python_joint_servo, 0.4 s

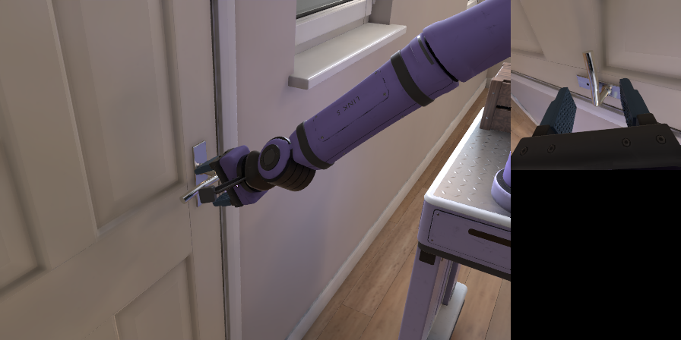R joints 5 51 -46 105 -80 19 45, 703 -596 1056, -6 -87 -50, 8 -50 86, 60. Camera 1298 -104 1506, -73 -49 -48, -56 83 0
arm.servo_j([0.081, 0.899, -0.795, 1.834, -1.404, 0.337, 0.778])
arm.gripper.move(0.060)

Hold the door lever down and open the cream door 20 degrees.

arm.servo_j([0.096, 0.931, -0.808, 1.814, -1.431, 0.307, 0.824])
